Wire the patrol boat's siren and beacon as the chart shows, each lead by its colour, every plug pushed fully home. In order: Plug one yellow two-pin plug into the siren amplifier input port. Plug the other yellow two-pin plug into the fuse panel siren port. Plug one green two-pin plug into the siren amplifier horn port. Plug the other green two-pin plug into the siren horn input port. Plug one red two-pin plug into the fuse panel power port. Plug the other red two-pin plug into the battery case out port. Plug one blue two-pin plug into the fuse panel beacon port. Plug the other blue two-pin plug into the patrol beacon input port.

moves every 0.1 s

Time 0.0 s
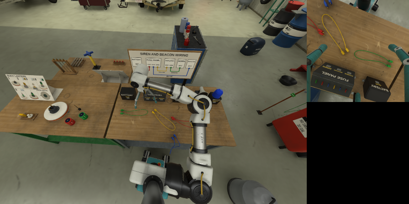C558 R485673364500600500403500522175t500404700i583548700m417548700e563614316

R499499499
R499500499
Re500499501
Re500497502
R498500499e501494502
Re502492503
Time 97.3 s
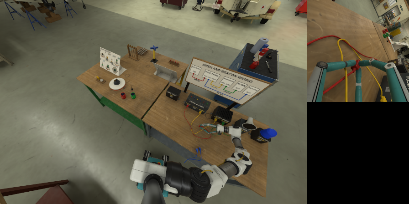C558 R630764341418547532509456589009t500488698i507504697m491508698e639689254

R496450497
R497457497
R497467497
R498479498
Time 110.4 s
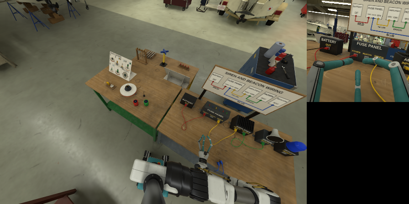C557 R629753307534502594590529467028t500479699i518510699m482510700e645674212

R526501414480494471500
R526502414477492472500
R526503415475490473500
R526505417474487475500
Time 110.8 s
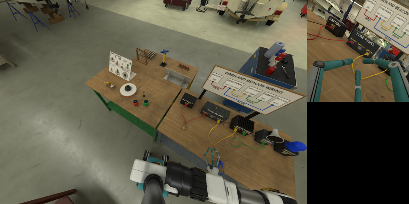C557 R637755280529515595596491472028t500479699i518510699m482510700e647657211

R525507419473485477500
R525510422473484479500
R524513428475484482500
R521515437479486486500
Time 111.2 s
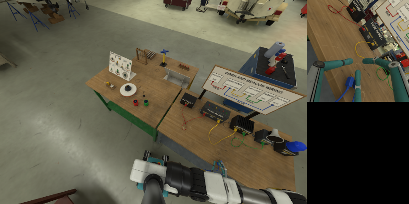C557 R645760254519537591593463496028t500479699i518510699m482510700e647646214

R517515450486490491500
R512514463
R506510478
hold
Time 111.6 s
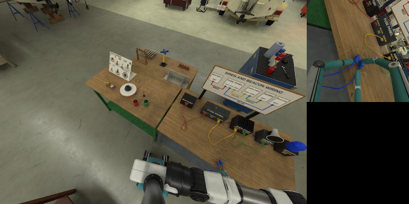C557 R649766240514546587590456509028t500479699i518510699m482510700e647647213

hold
hold
hold
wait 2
R499500502
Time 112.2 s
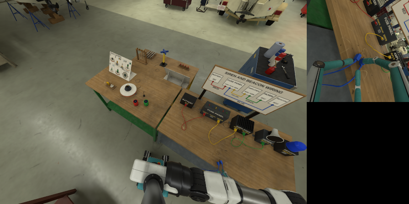C557 R649766239514546587590456509028t500479699i518510699m482510700e647647213

hold
hold
hold
hold
R502499508499498499500
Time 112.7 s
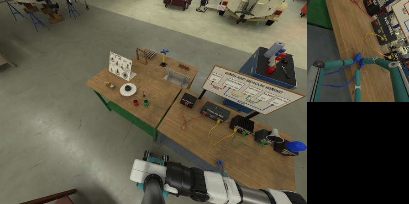C557 R649766240514546587590456508028t500479699i518510699m482510700e647647213

R506500516499497499500
R509501527499495499500
R510504533499495500500
R507506534500496500500
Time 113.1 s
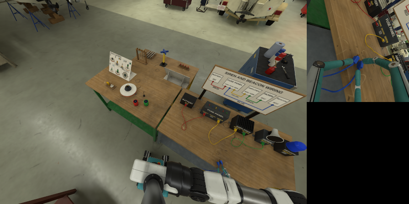C557 R652767246511547588589456513028t500479699i518510699m482510700e647645214

R503509531500497500500
R499512522
R498514513t500502500i498499500m503498500
R498512506t500508500i494496500m508496500
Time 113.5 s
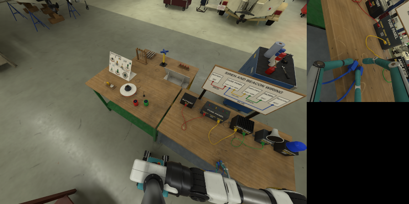C557 R652771254509547588588456515027t500480699i517510699m483510700e647647214

R499509502t500511500i491494500m509495500
Rt500504499i494496499m506496498
R499502500t500512496i485491494m516490493
Rt500520492i477487489m525483488
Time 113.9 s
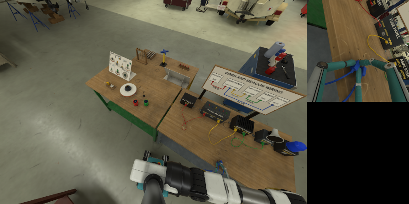C557 R652773255509547588588456515010t500487699i508504698m491508699e647649213

Rt500522492i477487489m526483487
Rt500514495i486492494m518487492
hold
hold
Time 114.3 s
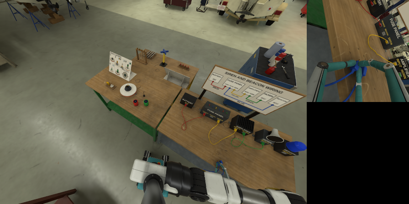C557 R652774255509547588588456515007t500488699i506503697m492508699e647649213

hold
hold
hold
hold
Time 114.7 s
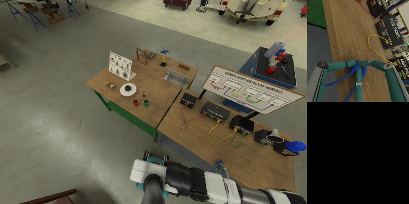C557 R652774255509547588588456515007t500488699i506503697m492508699e647649213

hold
hold
hold
hold
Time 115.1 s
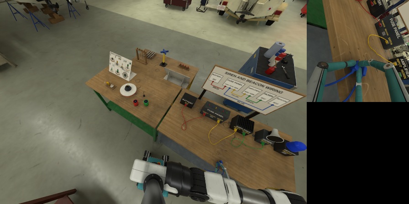C557 R652774255509547588588456515007t500488699i506503697m492508699e647649213

R499488506500501501500
R500477513500502503500
R501466526502504511500
R502462538503507519500e497465508
